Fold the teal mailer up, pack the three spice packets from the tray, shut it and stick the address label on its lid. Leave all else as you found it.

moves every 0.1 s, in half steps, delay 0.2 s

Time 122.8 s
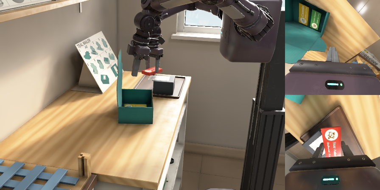C522 R515637702501600500429500570057e571546744 L493604577483598500531506405000e555514526

R457500430500536500500e433490439
R461498429499536502500e445492443
R473496425499536502500
R483496421500536500500e453502441
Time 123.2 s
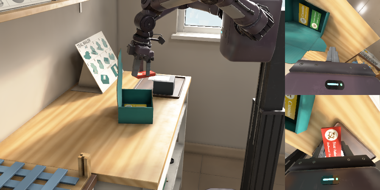C522 R503637685500600500455500589057e553542729 L493604577483598500531506405000e555514525

R488498419500536500500e455496438
R490500419499534502500e460500439
R490500417499534502500e463510436
R490498417500534500500e465514430
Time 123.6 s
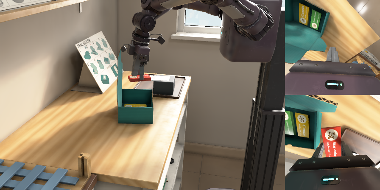C522 R498637667500600500481500598057e544541717 L493604577483598500531506405000e555513525

R492496412500520500500e467512425
R495498404500506500500e469510417
R494498400e474508410
R495502402e480510412
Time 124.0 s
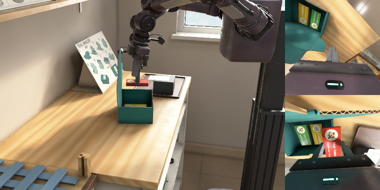C522 R496637650500600500500500600057e539543705 L493604577483598500531506405000e555513525

R495520415499500502500
R498546434
R500574466
R502588492
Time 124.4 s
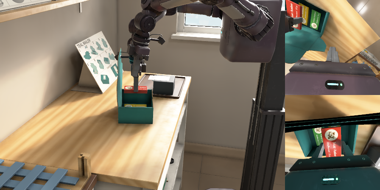C522 R495641627500600500500500600057e534548683 L493604577483598500531506405000e556514525

R503572503 L503498505
R503546505499500502511
R503522503
hold
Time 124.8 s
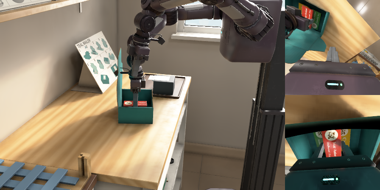C522 R494656624500600500500500600057e535556679 L493604577483598500531506405000e555514526

hold
hold
hold
hold
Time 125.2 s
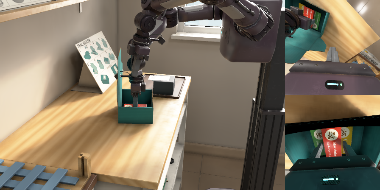C522 R495659624500600500500500600068e535558678 L493604577483598500531506405000e556514525

hold
R503498503 L503498503
R503498505 L505498506
hold
hold
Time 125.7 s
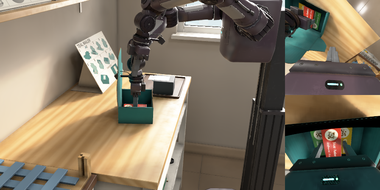C522 R494659624500600500500500600068e535558678 L493604577483598500531506405000e555514526

R503498503
hold
R503478503
R506434502
R508406507498498499500 L498484514
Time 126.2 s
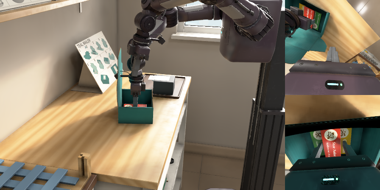C522 R495659625500600500500500600068e535557679 L493604577483598500531506405000e555514526

R509406518500494500500 L488456538
R510428528501486498500e502442521 L478436558499500502500e482468557
R509456537501474498500e504450522 L475432566
R508478542500466500500e506468529 L472442569499500502500
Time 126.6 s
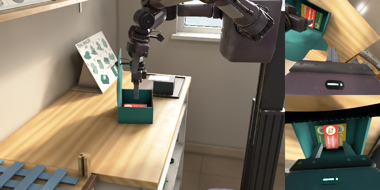C522 R496640626499600500497500600068e535545686 L491598582482598501531506405000e554510532

R508490547500464500500 L466462573
R510492549500462500500 L463480578499500502500
R509492551500462500500 L461492584
R509490551500464500500 L463504583501502504500
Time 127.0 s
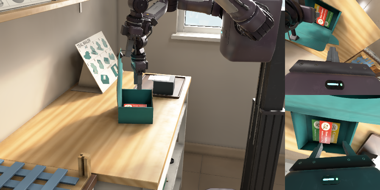C522 R497635636499600500471500596068e536540695 L484587598481598500531506405000e548506548

R510490549501464498500 L468516580
R512492550501462498500 L481522561
R510492549500462500500 L500520527
R510490547500464500500e516480530 L514514502501500503500
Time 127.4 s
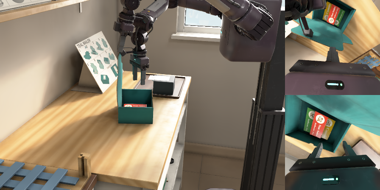C522 R498634647500600500445500583068e540536704 L475590616480598500530506405000e543510565

R511488545500464500500e516482528 L525506493500500506500
R508484542500462500534e516494530 L535510494499500510500
R505480544502462501500e516492528 L544516495501498511500
R502476540502464501500e516482522 L550526495500500513500
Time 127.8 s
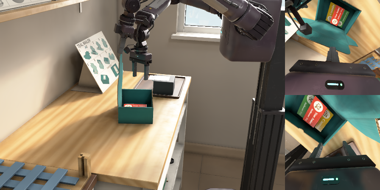C522 R500632658500600499423501564068e544533713 L478592618476597500529507405000e543509561

R499470535500464500500 L552542493500500513500
R498466533500462500500 L546562494499500510500e495514484
R496464532500462500500 L535578494498500508500e489522494
R494462532501464498500 L521572494500500506500e485526500
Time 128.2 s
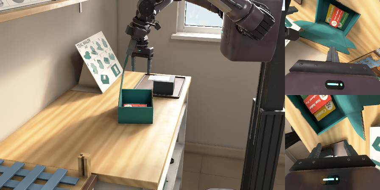C522 R501626667500600499408500539089e548528718 L489595618466594501529511405000e544509555

R495460528501464498500 L512564495
R495460522502464501500 L502556494500500500500
R493464515502464501500 L487552494
R487468507500462500500 L483522495499500497500
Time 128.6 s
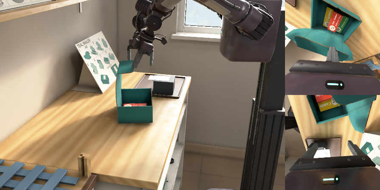C522 R499618674501600499401501511102e552523721 L492610618463593501528512405000e541515555

R482472497500462500500 L492464498499502489500
R480474490500464500500 L503418497499504483500
R480474485500464500500e487482467 L509402497500504481500
R478474483500462500500e487480462 L500414481500502481540
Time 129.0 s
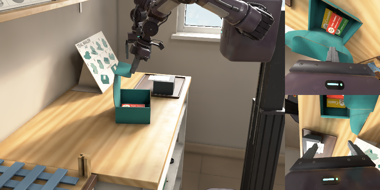C522 R495611675501600500402500482102e552519718 L490609618468595500528510404000e542513555

R478474485501462503500e487484462 L477444453500502479540
R476476484501464503500e487486462 L456472432500504479540
R474476483500464500500 L447488422500504481540
R474476481500462500500 L442500423498504480540
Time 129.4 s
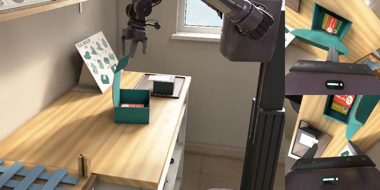C522 R490606673500600500411500454102e550515711 L487594611483599501527505404009e545509553

R476480482500462500500 L442512430498504480540e479524548
R476484484500464500500 L452530445498502485540e476534549
R476488484500464500500 L470560468500502494540e474546530
R476492484500464500500 L490566486499500497528
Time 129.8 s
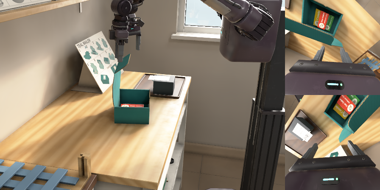C522 R483601668501600500428500431102e548512703 L473595595498600500524501403066e541514560

R473496479499464502500 L500536494
R473500479499462502500e476518455
R475504480500462500500e475524452
R476512478500466500500
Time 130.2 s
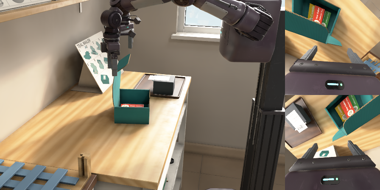C522 R477600664500600500451500413102e545513695 L470605592501600500524500403102e539519561

R477528472500472500500
R484530476499480502500e478538464
R495516488499490502500e486528483
Re492514491
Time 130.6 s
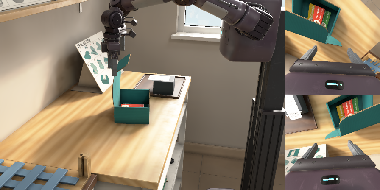C522 R471604659501600500473500404102e541518686 L470605592500600500524500403102e539519561

hold
R506498502
hold
hold
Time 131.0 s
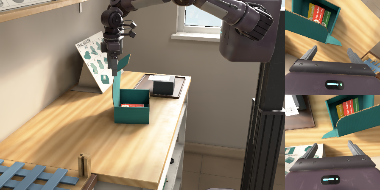C522 R470605658500600500476500403102e541519687 L470605592500600500524500403102e539518561

R503500497 L503500497
R505500497 L504500495
hold
hold
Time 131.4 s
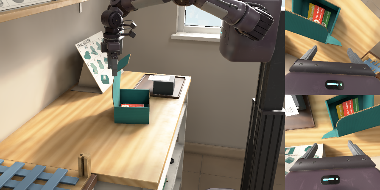C522 R470605658500600500476500403102e540519686 L470605592500600500524500403102e539518560

hold
R503524503500502500496 L496524501500504500496
R501550503500504500500 L489548501500506500500
R499558502500504500500 L494558500e482550509
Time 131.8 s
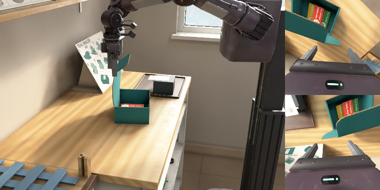C522 R470607658500600500475500403102e540520687 L470607592500600500523500403102e538520561

R499554502e485546495 L498554499e485548502
R504542499e487542496 L504544499
R508528496 L508530502
R513514493 L512514508
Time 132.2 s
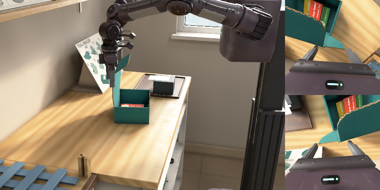C522 R470620658501600500474500404098e537528688 L468619592501600500522500402098e535528561

R516504490500502500492 L516502509501500503493
R516498490500504500500 L517498507502496501500
R518498483497508501496 L519498514502492501495
R523498486496516505500 L526498512501484503500
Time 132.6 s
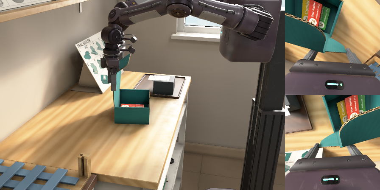C522 R471621658501600501472501404092e537529688 L470622592500600500523500403092e535529560

R529498486496524507493 L529496513504476508493
R529496488496530505500 L527496513505470506500
R522496484495532503493 L522496515504468501494
R516498482494534500500 L519496514504466499500
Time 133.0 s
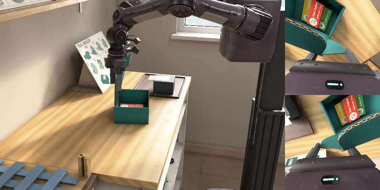C522 R477621658497600502455500411085e539528696 L475621592496600499540501409085e537528552

R515500480494534500495 L517498520506466500494
R517500480495534503500 L517498520506466502500
R517498478494532505493 L519498521505468504493
R519498479494532506500 L521498521506468506500
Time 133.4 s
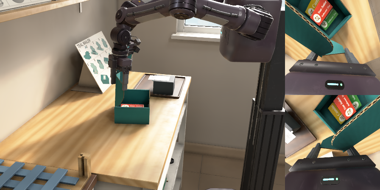C522 R479622657496600502432498427080e539530699 L477622592496600499564502423080e537529549

R521498479493530508490 L523498520506470508490
R519500479493530508490 L521500521506470508490
R517502478493530508500 L521502521508470509500e501506490
R515502478493528508500 L518502522508470509500
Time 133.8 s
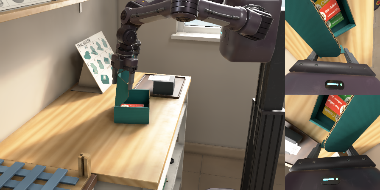C522 R483622655490600502415492448077e540532704 L481622594490599499582508443077e538531544

R516502476493528510490 L516500522508472509490
R518502476492528512500e502504507 L518502522509474511500
R518504476491526514500 L518502522508474513500
R520504477491524516490 L520502523508476515490
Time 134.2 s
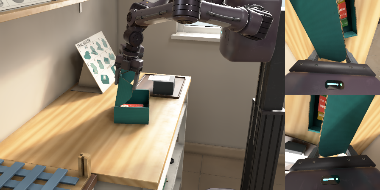C522 R486623653483598502405484472073e541533707 L484623596482598500593516467073e539532540

R520506477490522518500 L520506523509478518500
R519510479491518520500 L521508521509480519500
R521512479493514523490 L521510519508484521490
R524518483494506527500 L524516516506492527500
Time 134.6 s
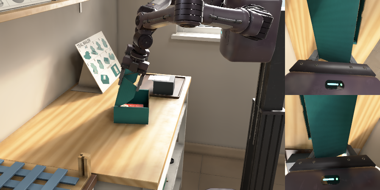C522 R489625651469595502405470495070e542535711 L488625598469595499595531489070e540535536

R528524484498498533500 L529522513504502533500
R529524486499494535500 L529524513502506534500e502512492
R527524488499492535500 L527524513502506534500
R525524487500492534500 L523522514502508534500
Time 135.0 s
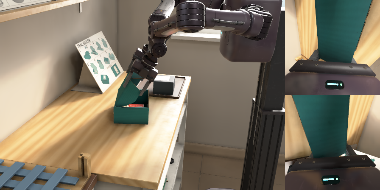C522 R494630650448585503415448501069e543539714 L492630598447585500585553496069e541538533

R523526486501494532500e490524484 L521524513501508532500
R519524487501494530500e489524482 L519522512499506529500
R517520486502492526500e491522482 L517518512500506525500
R514512488502494515500e495512484 L513510512500506515500
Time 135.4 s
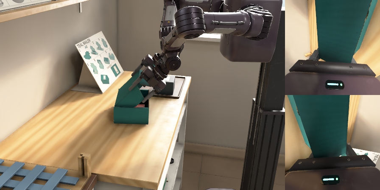C522 R497635650428569504431428500069e542545712 L496636599428569500569572497069e540544533

R510502488501494504500e496498492 L508500513498506506500
L507496513
hold
R506498487503494499517
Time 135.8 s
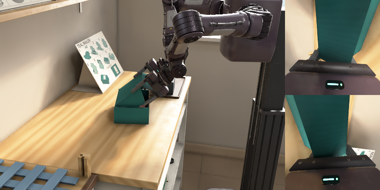C522 R498637650423564503436423500069e541547711 L497637599423564500564577497069e540546534

hold
hold
hold
R503498497502496501500
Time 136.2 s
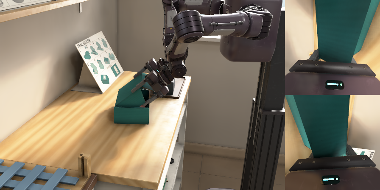C522 R498637649424565503435424500077e541547710 L497637599423564502564577497069e540546534

hold
R505494506
R514474529500500494500
R522450551498502487490
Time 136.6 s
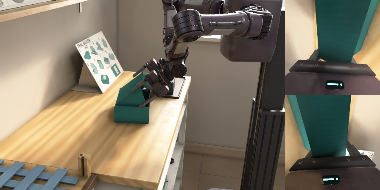C522 R499637648424564502436424498086e541546711 L497637600423564502564577496069e540546535

R519436540495504477500e538446554 L504498501
R514434517495504469500e530446532
R514442490497502463500e513456506
R515452471499502462500
